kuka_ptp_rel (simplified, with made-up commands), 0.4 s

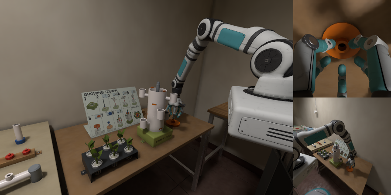R joints 42 62 87 0 32 -42, 487 -386 817, 0 0 -100, 100 0 0, 52, tips 0 -34 147, 32 -11 146, 20 28 146, -20 27 147, -32 -10 146. Torso joints 792. Base. Camera 199 564 1254, 47 -83 -30, -86 -51 5

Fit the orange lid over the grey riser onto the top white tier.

PTP_REL {A1 -0.03, A2 4.51, A3 -2.88, A4 0.01, A5 -1.64, A6 0.02}
GRIP(45.5)
SET_thumb({thumb_x 0.0, thumb_y 5.0, thumb_z 0.4})
SET_index({index_x -4.6, index_y 2.0, index_z 0.4})
SET_middle({middle_x -2.0, middle_y -3.1, middle_z 0.1})
SET_ring({ring_x 3.2, ring_y -3.9, ring_z 0.4})
SET_little({little_x 4.0, little_y 0.9, little_z 0.3})
